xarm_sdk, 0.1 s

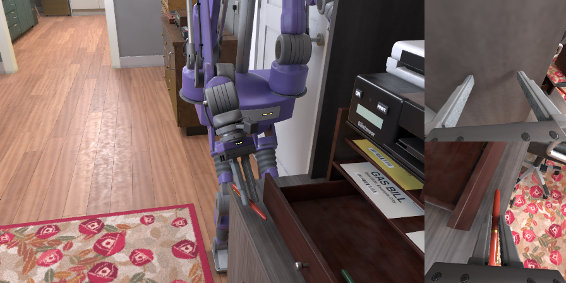R 602 -185 798, 56 16 -81, 27 -96 0, 12. L 442 139 1085, 93 -6 -37, -6 -100 0, 80. Camera 1251 -408 1296, -87 18 -46, 20 98 1
right.set_servo_cartesian([602.0, -185.0, 797.8, -179.9, -35.7, 15.4])
right.set_gripper_position(126)
left.set_servo_cartesian([441.8, 139.3, 1085.4, -179.8, -68.2, -4.0])
left.set_gripper_position(850)

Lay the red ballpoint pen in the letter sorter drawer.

right.set_servo_cartesian([614.8, -184.6, 843.1, -179.7, -36.0, 15.2])
right.set_gripper_position(4)
left.set_servo_cartesian([441.6, 139.3, 1085.4, -179.7, -68.2, -4.0])
